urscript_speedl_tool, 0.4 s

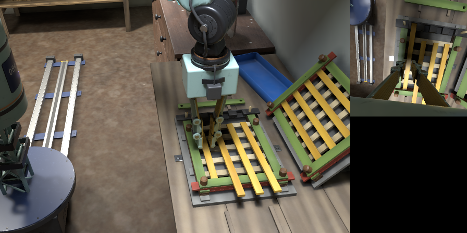R 80 650 712, 1 100 -1, 99 -1 14, 21. Camera 706, 0 63 78, 100 1 0

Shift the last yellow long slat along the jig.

speedl(in_tool([0.000, 0.004, 0.025, 0.00, 0.00, 0.00]), a=5)
rq_move(225)
